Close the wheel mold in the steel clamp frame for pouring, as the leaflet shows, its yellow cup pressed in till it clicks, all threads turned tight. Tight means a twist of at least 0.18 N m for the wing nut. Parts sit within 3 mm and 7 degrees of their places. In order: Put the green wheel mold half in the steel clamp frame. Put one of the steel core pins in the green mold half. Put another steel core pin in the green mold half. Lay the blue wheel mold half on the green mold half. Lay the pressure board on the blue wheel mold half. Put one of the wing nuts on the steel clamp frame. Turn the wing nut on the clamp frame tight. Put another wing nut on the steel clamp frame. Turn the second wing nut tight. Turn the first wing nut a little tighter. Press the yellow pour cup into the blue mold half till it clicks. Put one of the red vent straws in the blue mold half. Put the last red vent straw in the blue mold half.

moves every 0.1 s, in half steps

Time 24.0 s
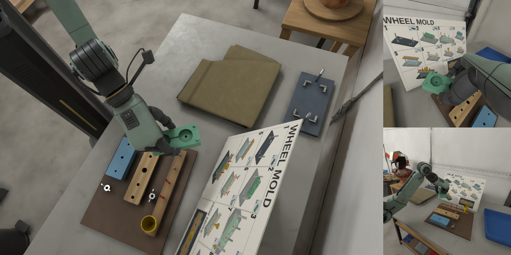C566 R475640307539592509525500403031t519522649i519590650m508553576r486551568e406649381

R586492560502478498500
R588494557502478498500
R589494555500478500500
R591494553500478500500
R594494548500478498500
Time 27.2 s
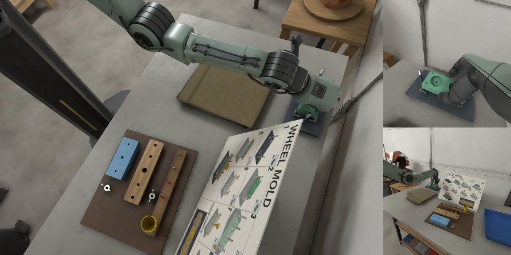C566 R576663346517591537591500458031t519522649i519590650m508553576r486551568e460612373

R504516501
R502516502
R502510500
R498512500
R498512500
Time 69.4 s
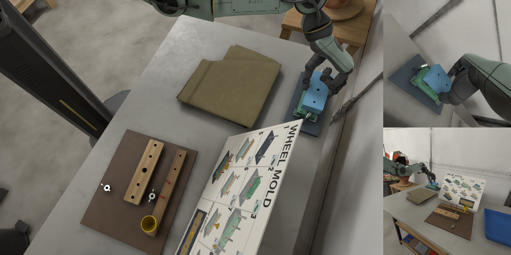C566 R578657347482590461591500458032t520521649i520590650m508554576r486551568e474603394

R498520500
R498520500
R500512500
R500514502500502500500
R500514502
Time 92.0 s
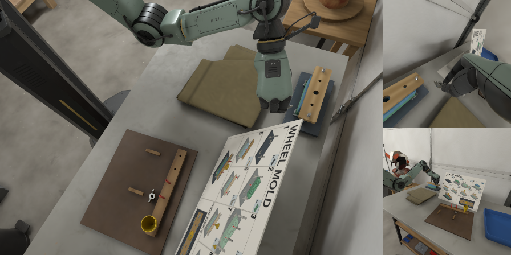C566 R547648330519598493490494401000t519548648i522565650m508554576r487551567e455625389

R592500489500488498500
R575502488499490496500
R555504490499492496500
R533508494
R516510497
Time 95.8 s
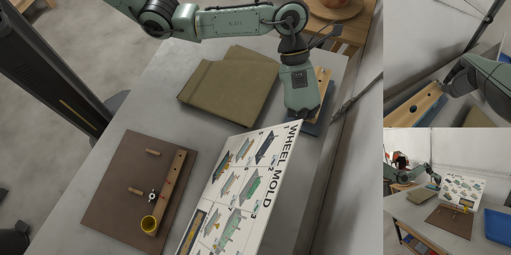C566 R563654327526596495497496400000t519545648i522567650m508554576r487552567e464614386

Rt500499500i500501500
Rt500495500i499506500m500500501r500500501
R500498500t500490500i499510500m500501504r500498505
Rt500488500i498511500m500499508r500497508
Rt500488500i498511500m500499505r500497508
Rt500490500i498510500m500499507r500499506
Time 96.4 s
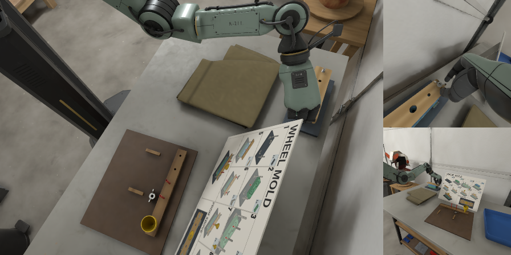C566 R563654327526597495497496400015t519533648i520579650m508553583r487549575e464614386

Rm500498505r500500504
hold
Ri500501500m500500502
Rm500501502r500500501
hold
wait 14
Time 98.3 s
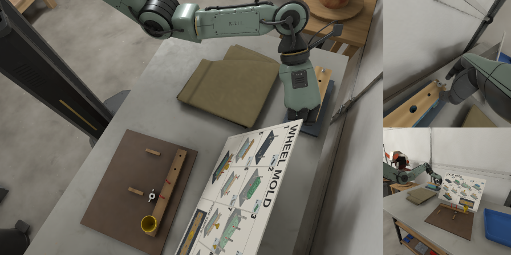C566 R563654327526597495497496400024t519526648i520586650m508552590r487549580e464614386

R504500513
R507498529
R497498539
R488500543
R499502541
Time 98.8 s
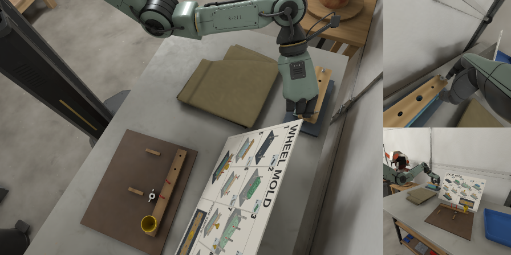C566 R563654335526596495497496400025t519526648i520588650m508553590r487549580e463617390

R519500539i500497499
R537500524
R545500504i500495499
R539498481
R524498463i500498500
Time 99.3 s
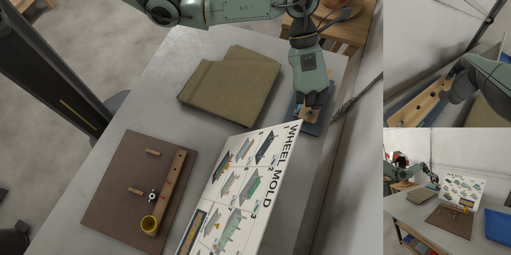C566 R571654338525597495496496400022t519526648i520583649m508553590r487549580e470608391

R500502455
R480502459i499503501
R463502476i499505501
R455502496i499506501
R459502518500500500500
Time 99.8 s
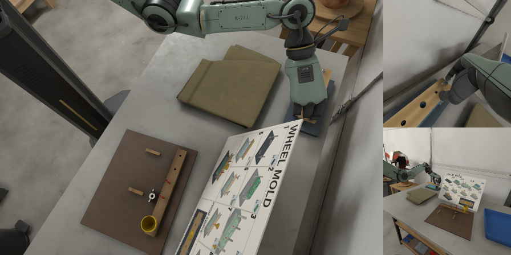C566 R566654331526596495497496400024t519526648i520585650m508553590r487549580e466613388

R472500536i499502500
R498500543
R522502541
R537502524i500496499
R543500504
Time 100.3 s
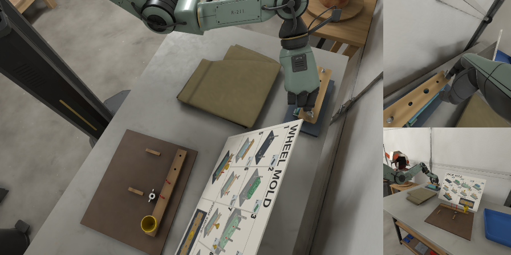C566 R566654340526597495496496400025t519526648i519588650m508553590r487549580e466614392

R543500480i500497500
R528500462
R500500455
R478500459
R463502474i499504500
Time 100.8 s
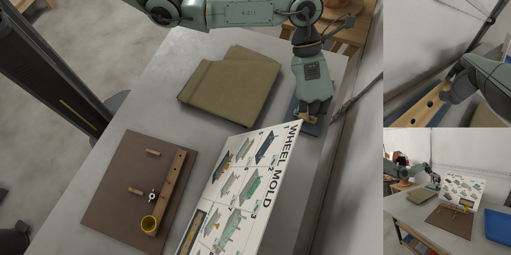C566 R571654332526597495497496400022t519526648i520582650m508553590r487549580e470607388

R455502496i499505500
R459502520
R474500537
R498500543
R519502539i500498500
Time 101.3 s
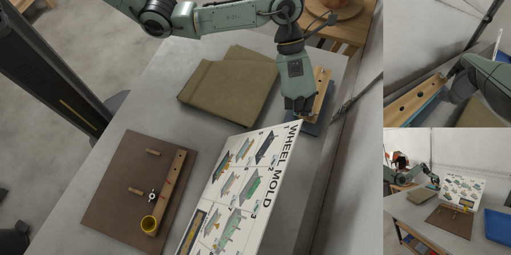C566 R563655337526596495497496400026t519526648i519590650m508553590r487549580e463617391

R537500524i500496500
R545500504i500495500
R541500480i500496500
R526500463i500497500
R502500455
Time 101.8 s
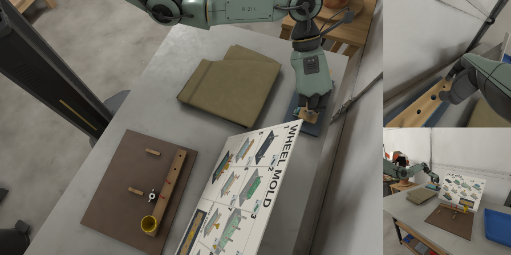C566 R572655336525597495497496400022t519526648i520582650m508553590r487549580e471606390

R478500459i499502500
R461502475i499504500
R455502496i499505500
R461502519
R474500537i499502500
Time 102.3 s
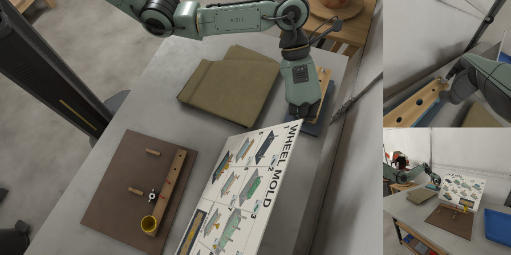C566 R564655332526596495497496400025t519526648i519587650m508553590r487549580e464615389

R498500543
R519502539i500498500
R537500524i500496500
R545500504i500495500
R541500480i500496500
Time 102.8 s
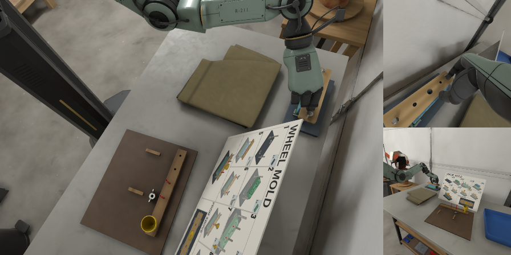C566 R569655339526597495496496400024t519526648i519587650m508553590r487549580e468611392

R526500463i500497500
R498500458
R479500463i499503500
R482502477
Ri499506500
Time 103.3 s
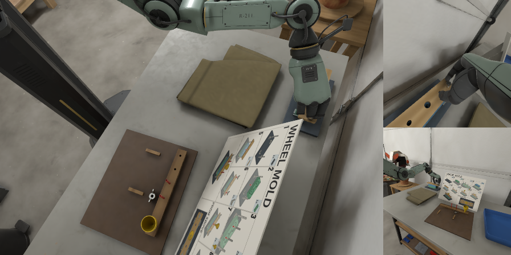C566 R570655331526596495497496400022t519526648i520582650m508553590r487549580e469608387

Ri499505500
hold
Rt500502500i500501500
R502498500t500505500i500495500
R506496501t500508500i501492500
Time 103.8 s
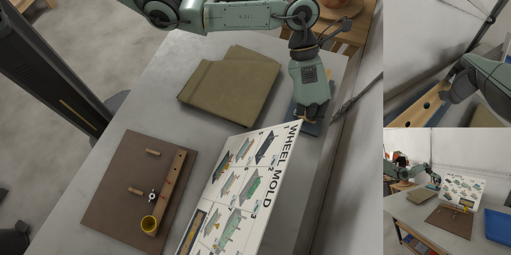C566 R570655331526597495497496400021t519528648i520584650m508553590r487549580e469608387

R506484501t500510500i501489500
R502470502t500501500i500498500
R492460501498496500500t500504499i500497499m500500499r500500499
R476458502496492503500t500499500i500499500m499500500r500499500
R460466501496490503500t500503501i500497501r500499500
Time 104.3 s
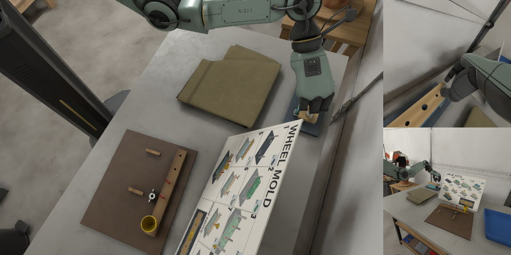C566 R568647331525597495500494400009t520536648i521576649m508553589r487548579e468609387

R445476500494488503500t500503501i500498501r500500501
R437484499494486503500t500505500i500497500
R431486498493484505500t500505499i501494499m501500499r500501499
R422488498493482505500t500502500i500498500m501500500r500500499
R413490493493482505500
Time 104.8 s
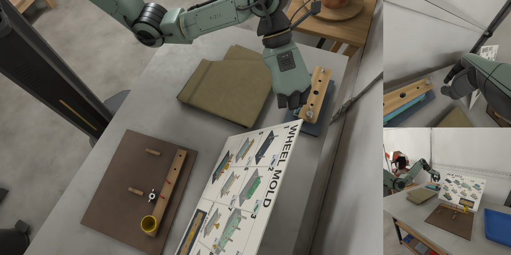C566 R551642331523597492514488402001t520541649i521570650m508553589r487549579e454626389

R404492489491480508500
R400494486491478508500r500500501
R399496480491478508500
R400496476489478506500
R401498471489478506500
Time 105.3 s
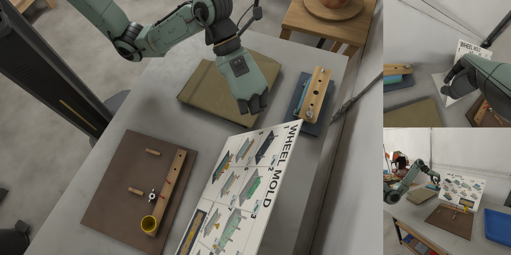C566 R523640326520597487534480408002t520541649i521571650m508553589r487548580e434641389

R402502467491478508500
R403504461491478508500
R405504456491478508500
R408506454491478506500
R413508449491478506500
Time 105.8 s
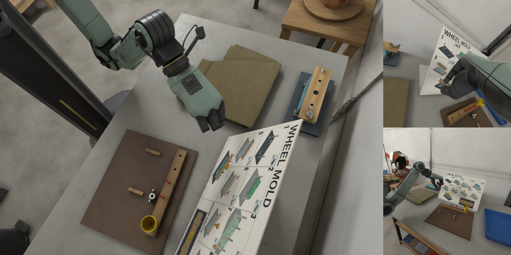C566 R497640315518597482555475420002t520541649i521571650m508553589r487548580e415648387

R415508444489480506500
R418510440489480506500
R419514437491478506500
R423516435491478506500
R426518430491480506500
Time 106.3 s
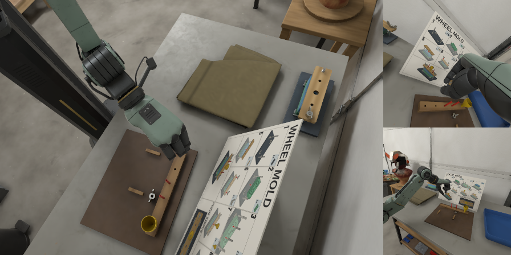C566 R474643298517596476572471436002t520541649i521571650m508553589r487548580e403650384

R430522427489480508500
R436526426489478506500
R440530426491478506500
R442534427491480506500
R452538436491482506500
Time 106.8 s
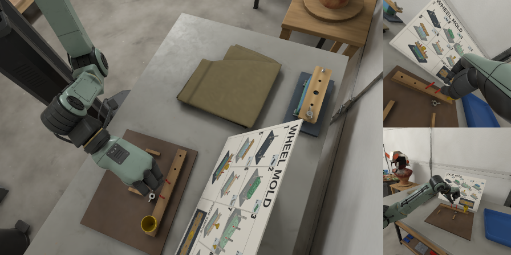C566 R456651277517594471585471455002t520541649i521571650m508553589r487548580e397648374

R464542450491484506500
R477542465492488503500
R489534482494492503500
R495522495
hold
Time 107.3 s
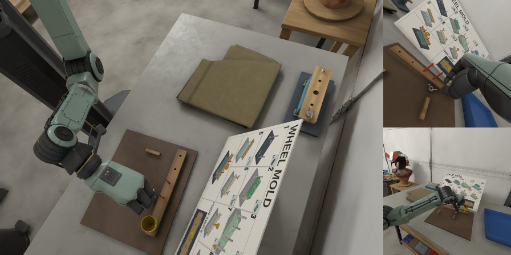C566 R450661269517593468590472466002t520541649i521571650m508553589r487548580e394647371

hold
R500500500
hold
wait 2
R498514500500498500500
R498528500
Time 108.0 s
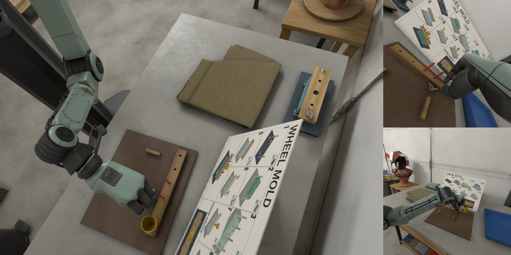C566 R450662269517593468590472466002t520541649i521571650m508553589r487548580e394647371

R498530502
R498522500
R498518500
R498518502
R496516501
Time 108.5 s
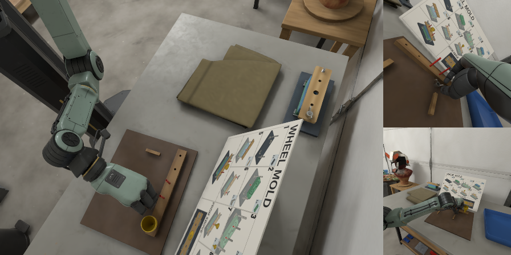C566 R450669269518593468590472467002t520541649i521571650m508553589r487548580e394648373

R496514501
hold
hold
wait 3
R502500500t500504500i501496500
R504500497t500506500i501495500
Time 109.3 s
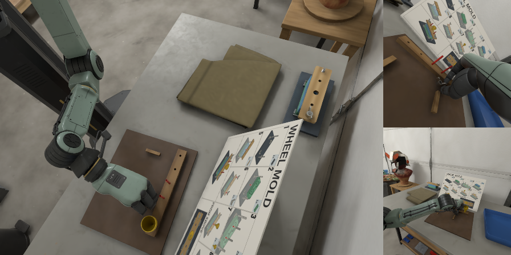C566 R450671269518593468590472467001t520542649i521571650m508553589r487548580e393648374

R504500497t500506500i501494500
R502500500t500506500i500494500
Rt500503499i500497499
Rt501507497i501493497m500500498r500500498
Rt502511496i502489495m500499496r500500496
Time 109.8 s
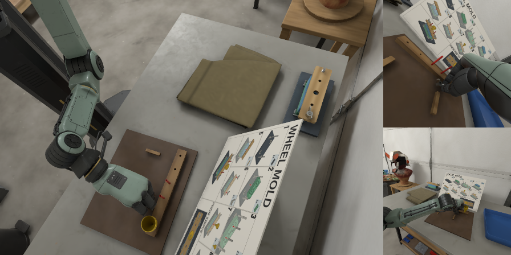C566 R450671269518593468590472467000t519545649i522564651m508553589r487548580e394648374

Rt502515494i502491495
Rt502518495i502488495m500500496r500500496
Rt502515496m500500496r500500497
Ri502485495m500500496r500500497
R500496500m500500496r500501497
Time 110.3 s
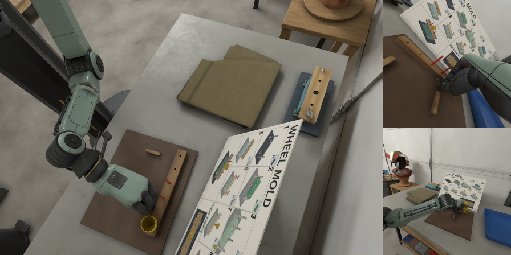C566 R450671269518593468590472467000t519548649i522566651m508552582r487548574e394648374

R500478502
R503456506m500500496r500501497
R513432516
R527418528500498500500m500501497r500501497
R543420545
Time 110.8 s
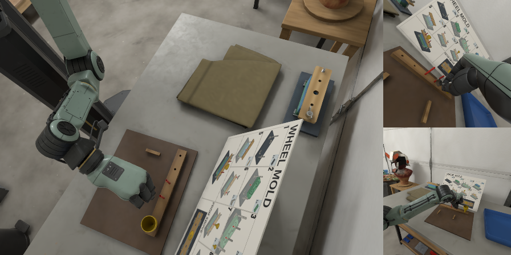C566 R453657272518593468590471467000t519548649i522566651m508552577r487550569e395647372

R555432559
R565446567m500501499r500501499
R570456571500498500500
R574466572
R576474572
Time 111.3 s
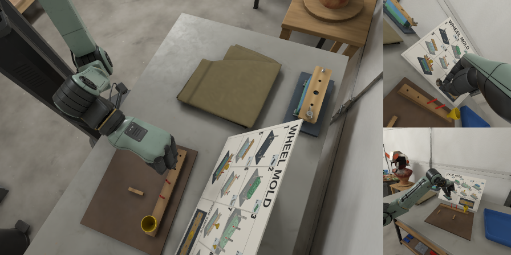C566 R471642291518593468590472468000t519548649i522566651m508554576r487551568e402648376

R578480573
R580484573502498498500
R582488570502496498500
R582492568
R584494568
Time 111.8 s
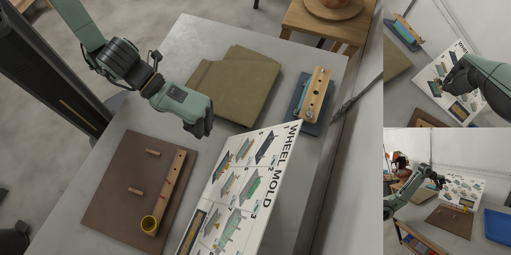C566 R493639310519593469591471469000t519548649i522566651m508554576r487551568e410648382

R585496566500498500500
R587498565
R589502563
R588504561500498498500
R590504561
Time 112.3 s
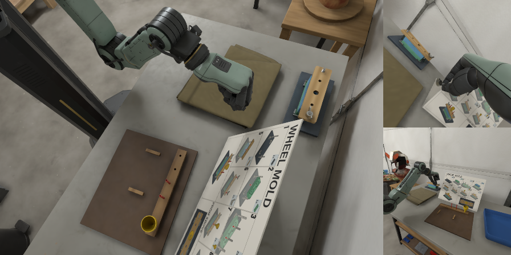C566 R518639328518593469591472470000t519548649i522566651m508554576r487551568e421646387

R590506559
R592508556
R593508554500498498500
R593510554
R595512552
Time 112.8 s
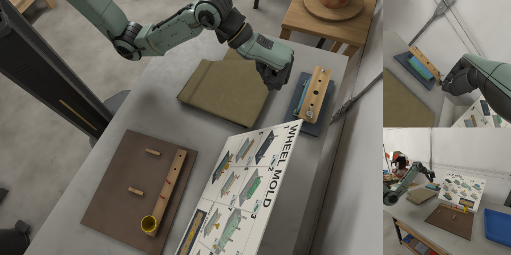C566 R544641344519593469591472470000t519548649i522566651m508554576r487551568e435640392

R594514550500498500500
R596514548
R596516546500498498500
R593516542
R588518539502498498500
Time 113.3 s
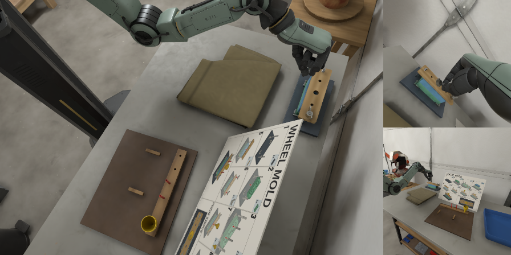C566 R570645357518593469592472471000t519548649i522566651m508554576r487551568e452630396

R577516531
R559516524499498496500
R537516514
R517514505
R506508499
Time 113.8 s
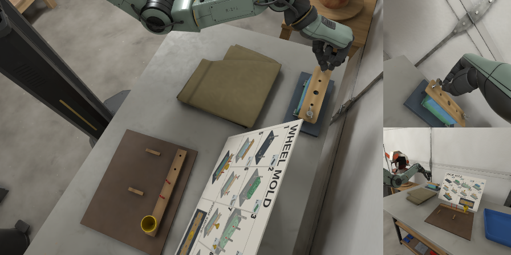C566 R585650363520593469592471472000t519548649i522566651m508554576r487551568e461621398

Rt504513496
hold
hold
R500500500499500506500
R502502502498500513500
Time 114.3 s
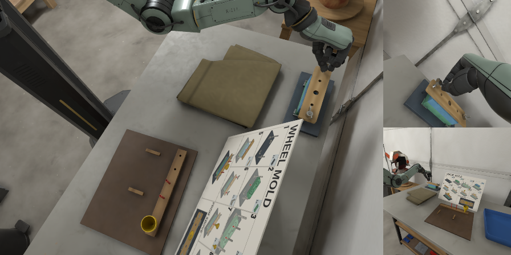C566 R585650363518593469592473472000t520548649i522565651m508554576r487551568e462621398

R503502504497500517500
R503504504497500519500
R503502504499500516500
R500500502498498511500
R500500500499498504500
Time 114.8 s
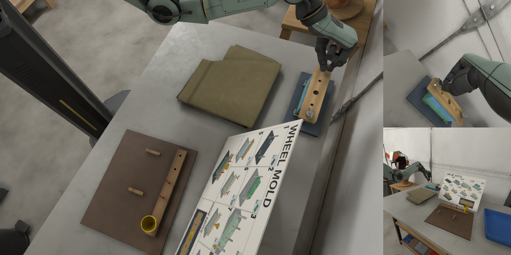C566 R585651363505594467595485474000t520548649i522565651m508554575r487551568e468613398

R500504498500500502500
R502502498
R502502498
R502502498
R502502498
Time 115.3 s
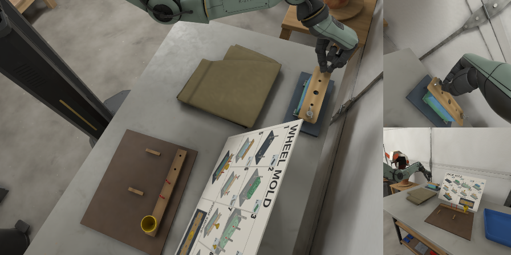C566 R585652363504594467595486474000t520548649i522565651m508554575r487551568e468612398

R502502500
hold
R498502500
hold
R498502500
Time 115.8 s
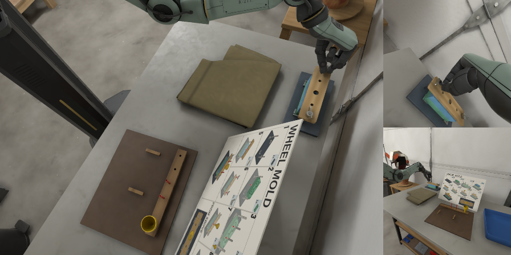C566 R585653363504594467595486474000t520548649i522565651m508554575r487551568e468612398

R500504500
R500506502
R500506502
hold
hold
